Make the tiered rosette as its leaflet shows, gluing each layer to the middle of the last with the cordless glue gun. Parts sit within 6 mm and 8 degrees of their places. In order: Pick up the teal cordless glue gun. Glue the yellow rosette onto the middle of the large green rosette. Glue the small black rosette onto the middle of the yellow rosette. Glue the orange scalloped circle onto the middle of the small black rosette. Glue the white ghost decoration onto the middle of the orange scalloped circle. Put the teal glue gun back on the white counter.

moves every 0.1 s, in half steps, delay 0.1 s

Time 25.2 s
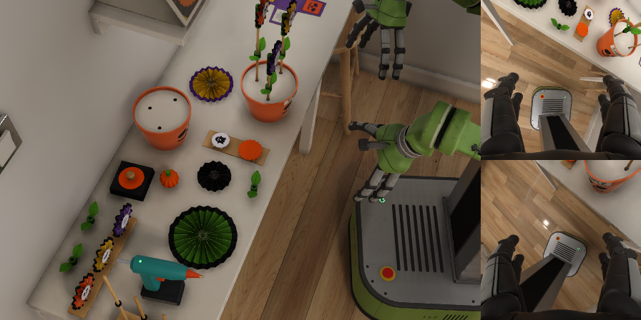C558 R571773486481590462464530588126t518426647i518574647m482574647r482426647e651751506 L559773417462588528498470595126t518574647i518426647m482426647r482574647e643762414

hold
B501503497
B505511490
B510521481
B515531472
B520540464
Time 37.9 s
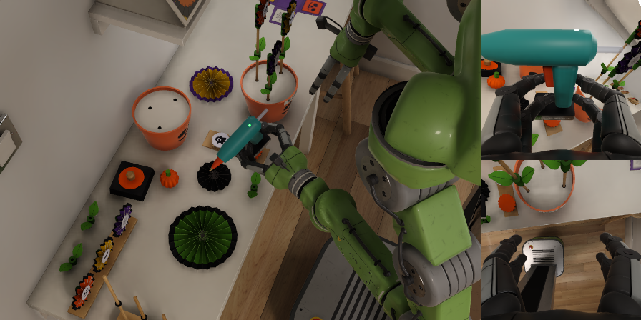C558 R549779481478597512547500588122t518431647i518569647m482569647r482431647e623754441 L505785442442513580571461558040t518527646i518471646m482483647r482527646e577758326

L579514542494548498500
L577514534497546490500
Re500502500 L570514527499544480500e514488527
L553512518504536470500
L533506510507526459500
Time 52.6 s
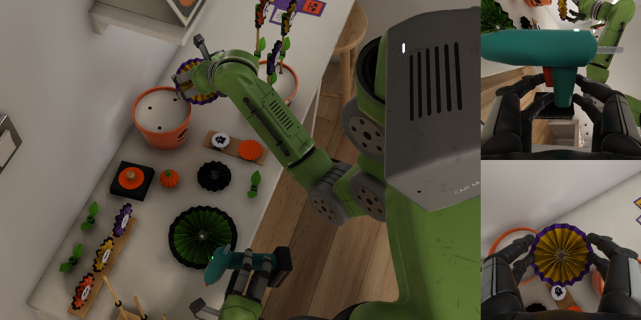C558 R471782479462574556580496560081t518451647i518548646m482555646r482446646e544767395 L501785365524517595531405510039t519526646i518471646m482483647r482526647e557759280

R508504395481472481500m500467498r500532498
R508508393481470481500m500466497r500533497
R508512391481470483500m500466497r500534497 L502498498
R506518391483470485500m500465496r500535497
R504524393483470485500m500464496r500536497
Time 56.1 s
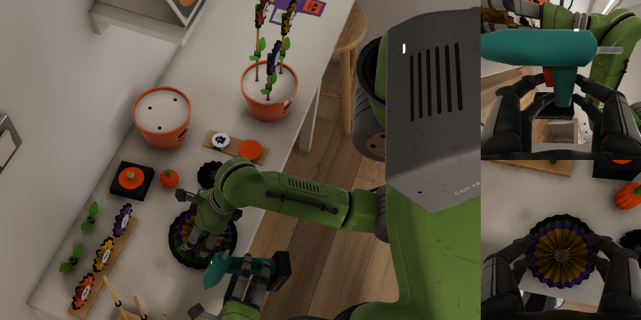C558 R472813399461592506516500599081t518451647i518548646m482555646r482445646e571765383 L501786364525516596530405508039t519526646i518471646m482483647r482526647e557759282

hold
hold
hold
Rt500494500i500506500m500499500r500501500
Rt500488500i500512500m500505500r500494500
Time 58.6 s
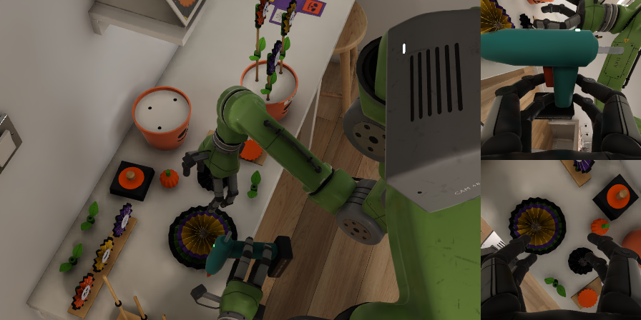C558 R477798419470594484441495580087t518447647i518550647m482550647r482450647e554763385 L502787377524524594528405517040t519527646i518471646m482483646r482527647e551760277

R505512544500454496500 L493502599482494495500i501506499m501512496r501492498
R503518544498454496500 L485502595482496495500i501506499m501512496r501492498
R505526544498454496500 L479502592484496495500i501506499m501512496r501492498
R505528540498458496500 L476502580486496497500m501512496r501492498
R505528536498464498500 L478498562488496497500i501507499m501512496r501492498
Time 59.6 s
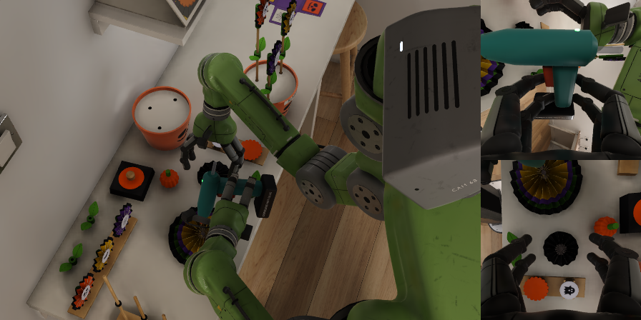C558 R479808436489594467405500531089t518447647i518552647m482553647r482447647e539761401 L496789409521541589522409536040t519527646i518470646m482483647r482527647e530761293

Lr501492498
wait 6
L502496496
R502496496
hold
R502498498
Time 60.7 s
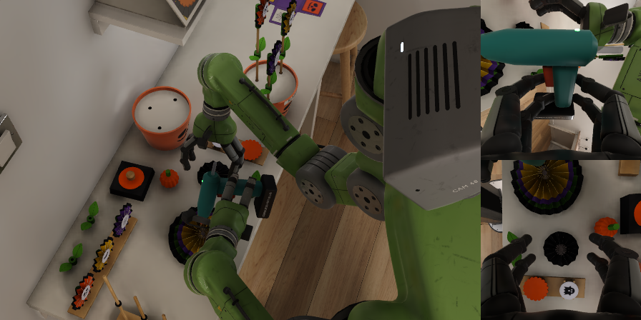C558 R479807435489594467405500531089t518447647i518552647m482553647r482447647e538761401 L496789409521541589522409536040t519527646i518470646m482483647r482527647e530761293

hold
R502502498 L502498498
R502518496 L504504496500500498500
R500532494500502500500 L504512496
R500534494 L504514496
R500530496 L504512498
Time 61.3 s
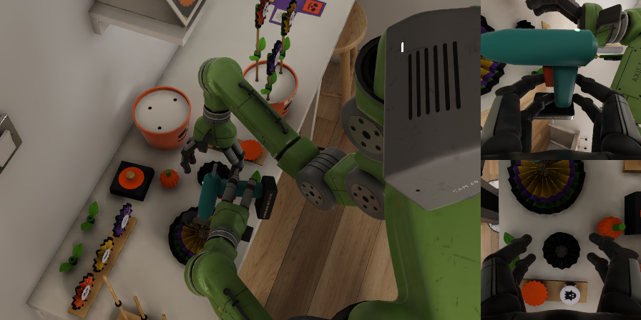C558 R479812435490594467405500531089t518447647i518552647m482553647r482447647e539763400 L496791409522541589521409536040t519527646i518470646m482483647r482527647e530761293

R502524498
R502518498 L502500498
R502510498
hold
hold
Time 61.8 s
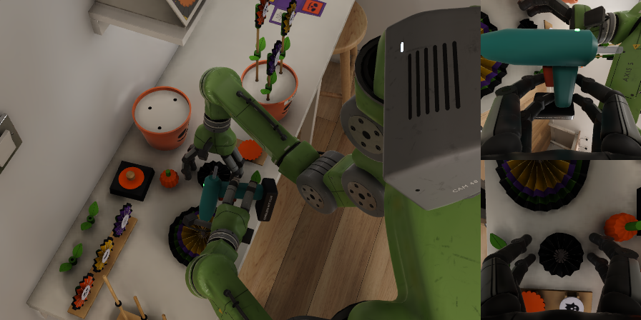C558 R479818435489594467405500532089t518447647i518552647m482553647r482447647e539765400 L496793409522541589521409536040t519527646i518470646m482483647r482527647e530762293

hold
Rt500507500i500496500m500495500r500504500 Lt500492498i501513497m501519492r501486496
Rt500513500i500490500m500490500r500510500 Lt500489496i501517495m501523489r501482494
Ri500489500m500489500r500511500 Li501517495m501523489r501481494
Ri500489500m500489500r500511500 Li501513496m501521491r501481494
Rt500503500i500489500m500488500r500511500 Li501511497m501521491r501481494
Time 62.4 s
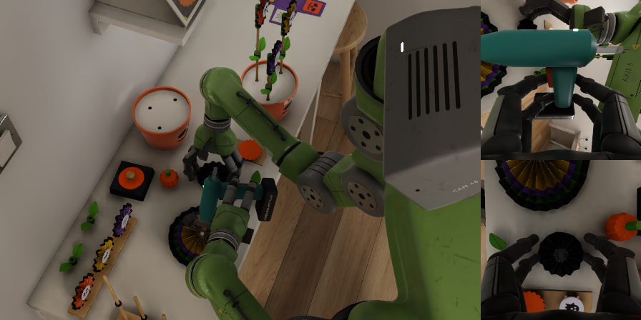C558 R479818435489594467405500532068t518459647i518543647m482544647r482457647e539765400 L496793409522541589521409536034t519525645i518475645m482484646r482526646e530762293

R502500498t500503500i500495500m500501500r500505500 Li501510497m501521491r501482494
Rt500504500i500495500r500500499 Li501511497m501521491r501482494
Rt500505499
Rt500501499i500498499m500498499r500502499 L502498498
Rt500505499i500492498m500490499r500509499
Rt500509499i500485497m500483498r500516498
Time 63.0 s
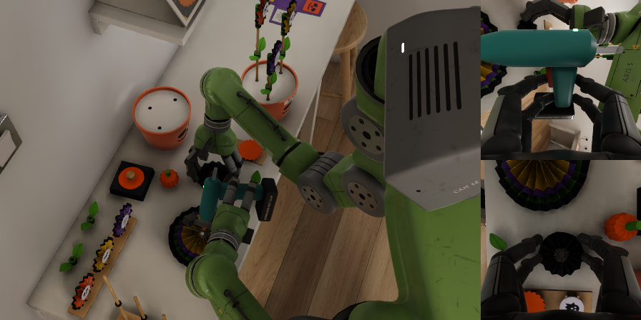C558 R479818435489594467405500532053t518465646i518533647m482542647r482460646e539765400 L496793409522541589521409536034t519525645i518475645m482483646r482526646e530762293

Rt500514497i500480495m500477496r500524496
Rm500477496
Rt500493501i500513502m500492500r500508500
Rt500489503i500518504m500490500r500509500
Rm500489500r500511500
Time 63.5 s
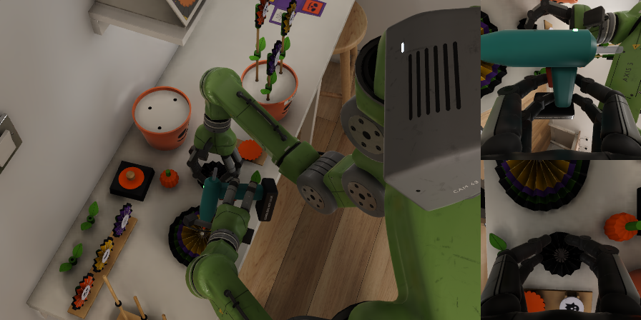C558 R479818435489594467405500532034t518472645i518522644m482540646r482460647e539765400 L496793409522541589521409536034t519525645i518475645m482483646r482526646e531762293

Rm500487500r500512500
Rm500486499r500514499
Rm500485499r500515499
Rm500484498r500516498
Rm500483498r500517498 Lt500491498i501509498m501520492r501483495
R502490498500504500500m500481497r500519497 Lt500493499i501506499m501518493r501486496
R502476498500510500500m500480497r500520497 Lt500495499i501505499m501516494r501488497
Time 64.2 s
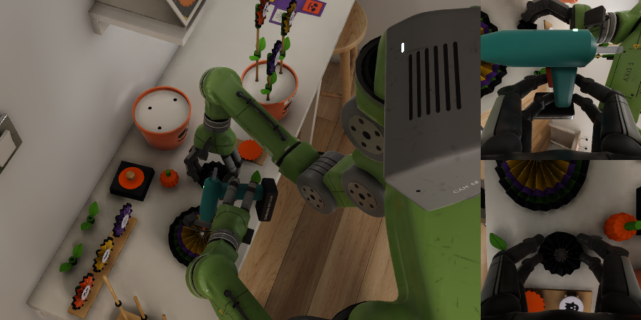C558 R479818435489594468405500532050t518467647i518532646m482540647r482460648e539765400 L496793409522541589521409536034t519525646i518474646m482483646r482526646e531762293

R502460498500516500500m500479497r500521496 Li501505499m501515494r501489497
R502452496500522500500m500478497r500522496 L502496496t499496498i501506498m501514494r501490497
R501458490500524500500m500477496r500524495 L507488483502500500500t499496499i501506499m501514495r501491498
R499470482500526500500m500475495r500525495 L514476467506502502500t500496499i501507499m501513495r501491498
R496484468500534500500m500474494r500526494 L520478446510502501500t500496499i501506499m501513495r501491498
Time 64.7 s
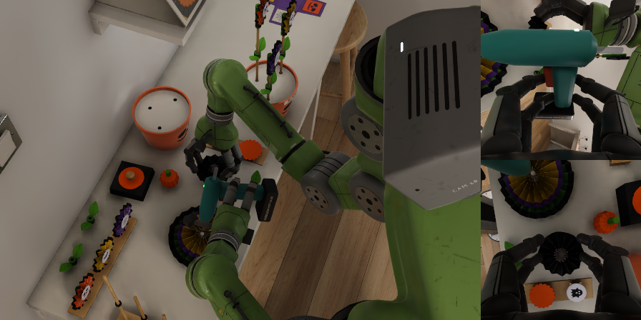C558 R479809434484594470411500547050t518467647i518532646m482539648r482460648e541763398 L497792408522540589521409536039t518526646i518471646m482483647r482526646e531761292

R495494456502540498500m500473494r500527494 L529490424512502503500i501507498m501513495r501492498
R494498448502544498500m500472493r500528493 L530498412514504505500t500496499i501507498m501512495r501492498
R494498446500546500500m500471492r500529492 L527498406516504505500
R494498446500546500500m500470492r500531492e541512463 L515494407518504505500i501506499m501512496r501492498e538494477
R492500446500546500500m500469491r500532491 L505492407518506505500i501506499m501512496r501492498
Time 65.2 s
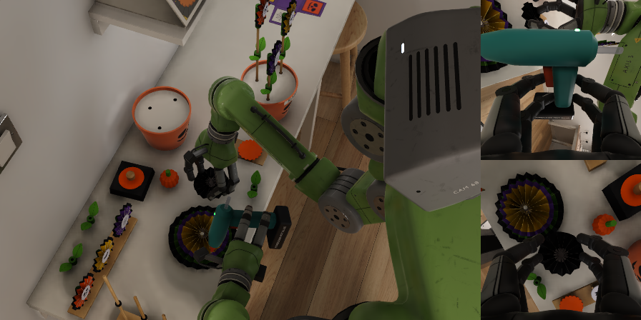C558 R477807423476595479435500576050t518467647i518532646m482539648r482460648e550764388 L503789388522531593525406525039t518527646i518471646m482483646r482526646e545760278

R492502448500546500500m500468491r500533491 L498490414518504505500i501506499m501512496r501492498
R492500448500546500500m500467490r500534490 L493490426516504503500i501507499m501512496r501492498
R494500448500546500500m500466490r500535489 L490492443512504503500
R492500448500546500500m500465489r500536489 L491494459510502503500
R492500450500542500500m500464488r500537488 L496496476
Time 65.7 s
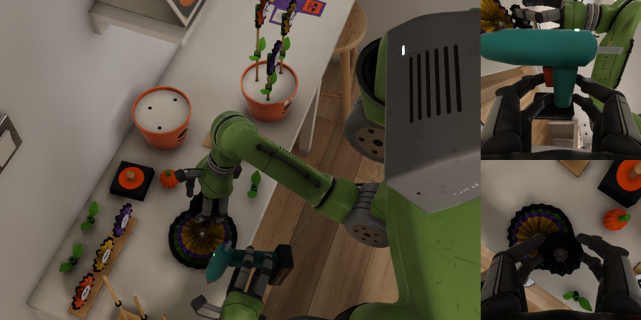C558 R474807409470595492474500597050t518467647i518532646m482539648r482460648e561764382 L502786366524518595530405510040t518526646i518470646m482483647r482526646e557758280

R493500454500538500500m500463488r500538488
R495500464500532500500m500462488 L500500498
R496500476500522500500m500461487r500539487
R499500486500512500500r500540487
R500500494m500460487 L500498500500502500500
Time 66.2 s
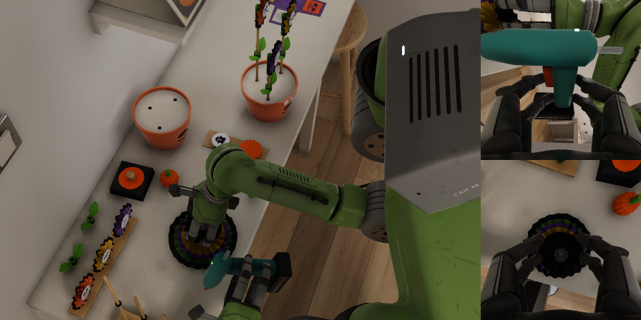C558 R472807399469595503507499600050t518467647i518532646m482540647r482460648e565763383 L501785363525515596530405508040t518526646i518470646m482483647r482526646e558758282

R500498498498502500500m500459487r500541487
Rm500459486r500542486
R502500500500500500500m500458486
Rm500457486r500543486
Rr500544485
Rm500456485
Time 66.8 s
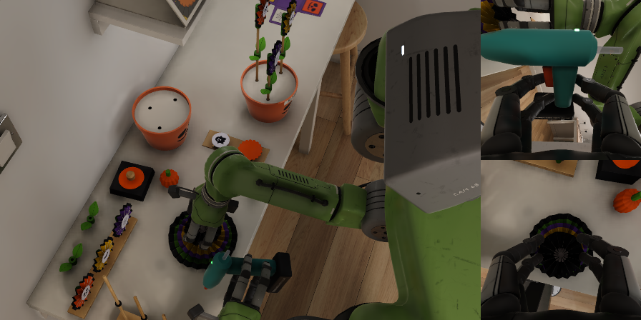C558 R472807398469595503510500600050t518467647i518532646m482539647r482460648e566763384 L501785363525516595530405507040t518526646i518470646m482483647r482526646e557758282

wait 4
R500500500 L500500502
hold
hold
R496510500e500492500 Le500490500
R494520502
R496520500
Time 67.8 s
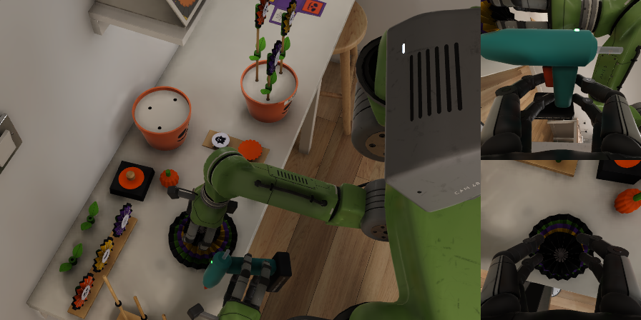C558 R471809399470595503510500600050t518467647i518532646m482539647r482460648e565763384 L501785364525516595530405507040t518526646i518470646m482483647r482526646e557758282

R500518500
hold
hold
hold
Rt500498501i500503501m500496500r500505500
Rt500490503i500512503m500505502r500495502
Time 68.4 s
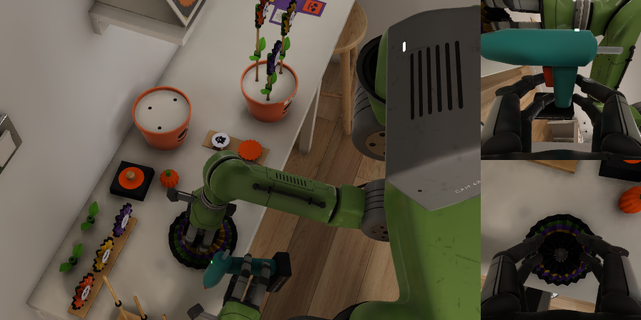C558 R471812399469595503510500600050t518467647i518533646m482540647r482460648e565763384 L501786364525516595530405507040t518526646i518470646m482483647r482526646e557757282

Rt500477503i500524503m500515502r500485502
Rt500466500i500534500m500530500r500470500
Rt500473497i500525498m500529497r500471497
Ri500517497
Rt500494498i500508498
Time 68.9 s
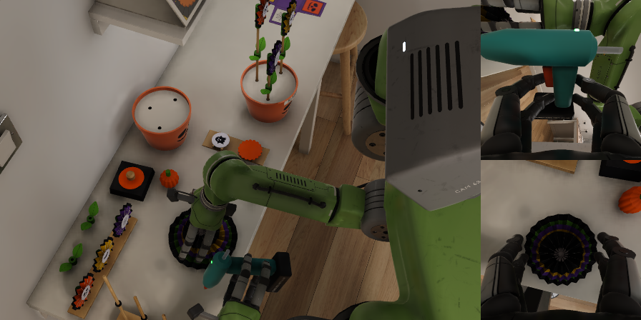C558 R471812399469595503510500600122t518430648i518568648m482569648r482430648e565763384 L501786364525516595530405507040t518526646i518470646m482483647r482526646e557757282

Rt500496499
hold
hold
R503480510500502498500t500509500i500495500m500494500r500506500 L502494528496498498500
R504462526498504496500t500513500i500489500m500488500r500511500 L500490560490496497500
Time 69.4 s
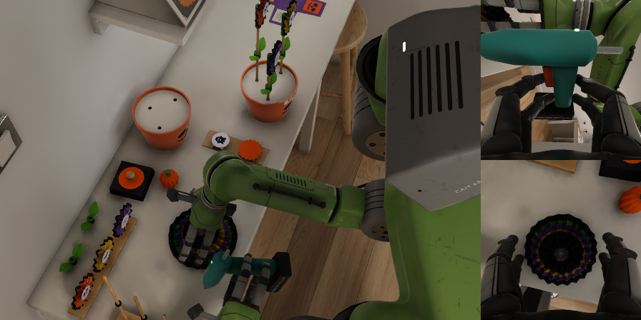C558 R471811399470595503510500600126t518426647i518573647m482573647r482426647e565763384 L501786364525516595530405508040t518526646i518470646m482483647r482526646e557757282

R508466556493508490500t500511500i500489500m500488500r500512500 L498488580486496495500
R514478581491514485500t500508500i500490500m500489500r500511500 L495488591482496495500
R525488596493514480500t500506500i500490500m500489500r500511500 L489492599482496495500
R537496600495510480500t500505500i500490500m500489500r500511500 L485496599482494495500t500497499i500508498
R551506595499504484500t500505500i500490500m500489500r500511500 L483498594484494495500
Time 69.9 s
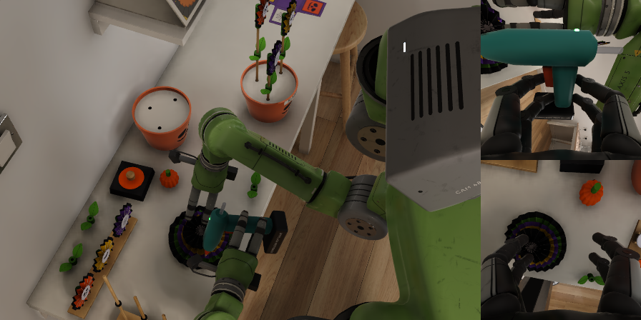C558 R476805418481598499519505598097t518443647i518556647m482554647r482445647e556761384 L500784388524529593525406523040t518526646i518470646m482483647r482526646e545759280

R561512590503500486500t500507500i500490500m500488496r500511497 L484502587484496495500
R565514588503500486500t500508499i500489495m500488491r500511492e483508515 L485502571486496497500i500507498e468496530
R562514586503500486500t500508500i500489491m500494495r500505496e489506511 L488502553490496499500e467498539
R560514580503498488500t500509496i500495494m500497494r500505493e482506521 L492500533494498498500e484498521
R553512568503498488500t500509493i500497494e491504513 L495498516e489498515
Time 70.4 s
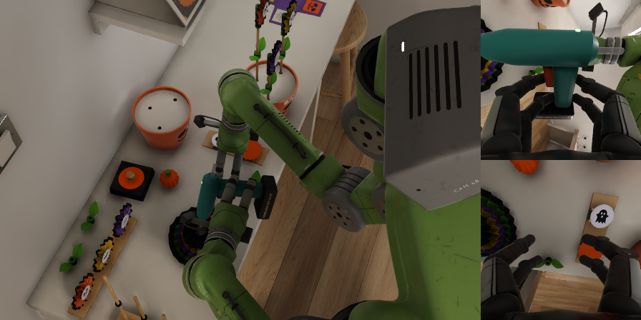C558 R494809445494600499520502598066t518456646i518538640m482538639r482461640e549761390 L495786408522540589521409535040t518527646i518471646m482483647r482527646e530759293

R542510553503500490500t500507493i500499499m500500499r500501498
R527506536502500494500t500503500i500494497m500495498r500504499
R515502517502500496500t500499500i500500498m500500499r500500499
R508500505t500501498i500501500m500500499r500500499
Rt500504498i500497499m500497499r500504499
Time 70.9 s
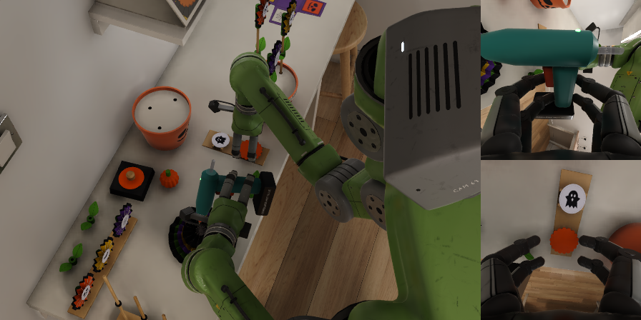C558 R500811453500600499520501598057t518462641i518535636m482535636r482465637e547761393 L495786409522540589521409536040t518527646i518471646m482483647r482527646e530759293

Rt500501497i500501500m500501500r500499500
R500498498t500500498
Li500506499
hold
L502498498
Li500507499
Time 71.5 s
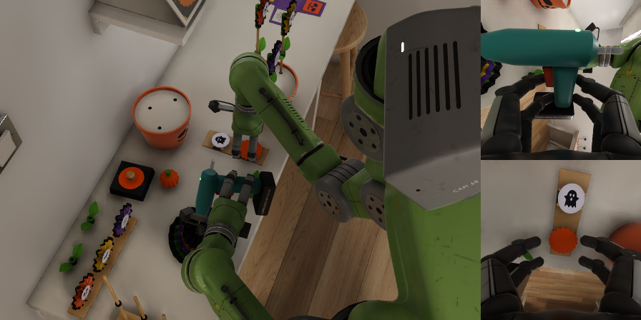C558 R500811454500600500520500598057t518464637i518536637m482536636r482464637e547761393 L495786409521540589521409536040t518527646i518471646m482483647r482527646e530759293

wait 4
R504496496 L502496496
hold
R502498498
hold
hold
R504516502 L504506498
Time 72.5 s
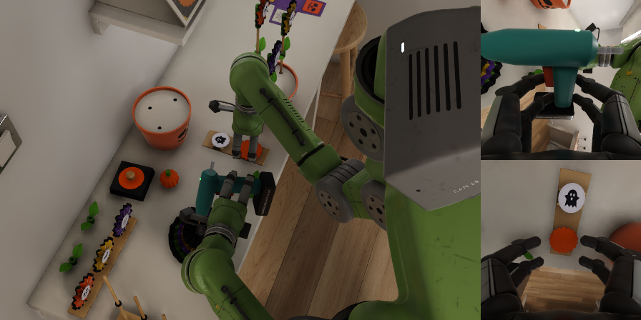C558 R501811454500600500520500598057t518464637i518536637m482536636r482464637e547761393 L495786409521540589521409536040t518527646i518470646m482483647r482527646e530759293

R506534506 L506512500
R504536504 L504514500498500500500
R502530502 L504512500
R502526500 L504508498
R502520498
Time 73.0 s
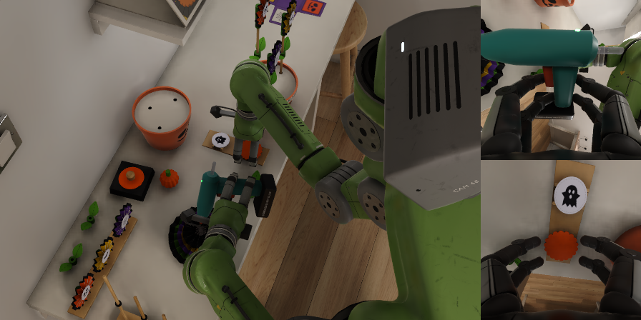C558 R501819455500600500520500598057t518464637i518536637m482536636r482464637e547763393 L496790409522541589521409537040t518527646i518470646m482483647r482527646e530759293

hold
R502500498
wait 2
Rt500502497i500497496m500497496r500503496 Lt501495499i499510498m499516494r499490497
Rt500508493i500492494m500492494r500508494 Lt501490498i499516496m499522491r499483495
Rt500512494i500488495m500488495r500512495 Lt500489497i499517495m499523490r499482494
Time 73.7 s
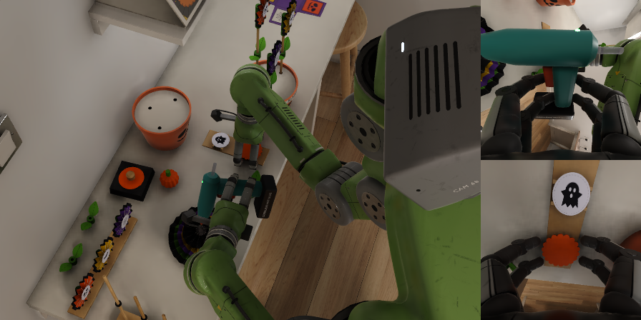C558 R501821455500600500520500598055t518464636i518535636m482535635r482465636e547763393 L496790409521541589521409537040t518527646i518471646m482483647r482527646e530759293

Rt500509497i500489498m500489498r500511498 Lr499481494
Ri500494499m500498499r500501499 Li499512496m499521491
Rt500505499i500500499m500500499 Li499511497
Rt500506498
Ri500498498m500499499r500501499
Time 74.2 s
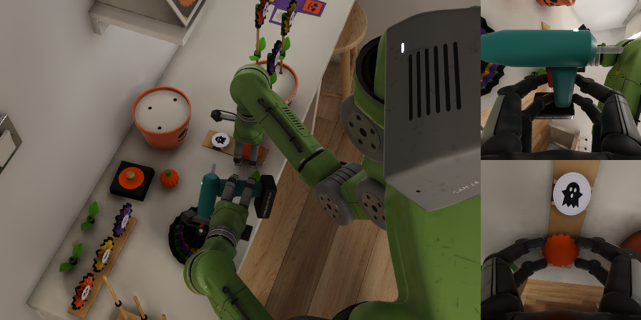C558 R501821455500600500520500598040t518472632i518528632m482529631r482471632e547763393 L496790409521541589521409537034t518525646i518475645m482483646r482526646e530759293

R502498498t500505497i500491497m500492497r500507497
Ri500490497m500491497
hold
Rt500506498
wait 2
R502486498i500492498r500507498 Lt500493498i499508498m499518492r499485495
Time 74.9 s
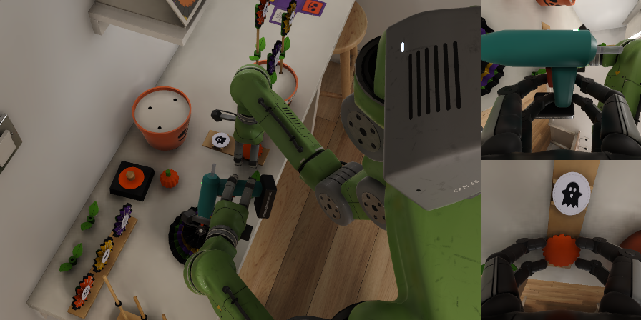C558 R501821455500600500520500598040t519473632i518528631m482530631r482471631e547763393 L496790409521541589521409537034t518525646i518475645m482483646r482526646e530759293

R500470496 Lt500494498i499506498m499516493r499487496
R500460494 Lt500495499i499505499m499515494r499488497
R499460490 L504494494t500496499i499505499m499514495r499490497
R492464478 L507482481502500502500
R485470465 L509472463506502502500t500496499m499513495r499491497
